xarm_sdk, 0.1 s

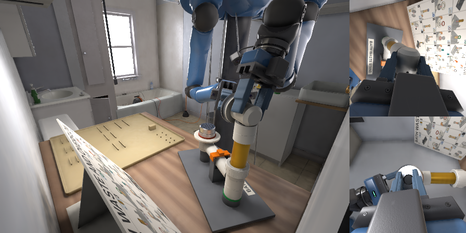R 499 -219 1127, 95 -30 9, 4 -17 -98, 22. L 581 -192 1133, 32 -33 -89, 22 -88 41, 46. Base. Camera 925 -356 1268, -92 0 -39, 0 100 -1
right.set_servo_cartesian([498.7, -219.1, 1126.9, -84.7, -8.7, -108.2])
right.set_gripper_position(202)
left.set_servo_cartesian([581.2, -191.9, 1133.1, 154.9, -12.2, 19.8])
left.set_gripper_position(419)
base.move(0.0, 0.0, 0.0)

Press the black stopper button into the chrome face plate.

right.set_servo_cartesian([495.3, -219.1, 1127.5, -84.8, -8.8, -107.9])
right.set_gripper_position(3)
left.set_servo_cartesian([579.2, -192.6, 1132.2, 155.3, -11.5, 18.6])
left.set_gripper_position(330)
